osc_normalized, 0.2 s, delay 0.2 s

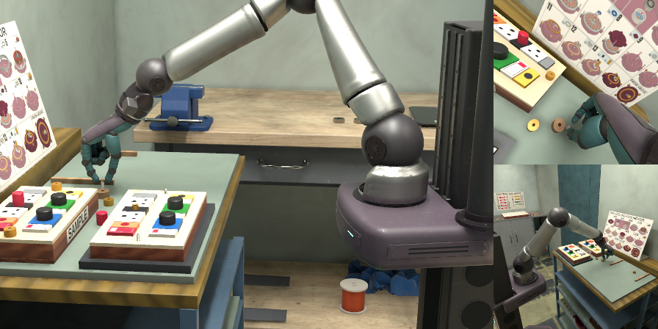R 617 -184 53, 0 0 -100, 98 -21 0, 3, tips 15 34 124, 16 60 125, 6 44 74, -10 40 66, -21 39 59. Base. Camera 509 1387 547, -12 -95 -29, -99 12 0

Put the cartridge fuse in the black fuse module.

[0.000, 0.000, 0.000, 0.000, 0.000, 0.000, 1.00, 0.000, 0.015, 0.000, 0.001, -0.006, 0.000, 0.000, 0.000, 0.000, 0.000, 0.000, 0.000, 0.000, 0.000, 0.000, 0.000, 0.000, 0.000]
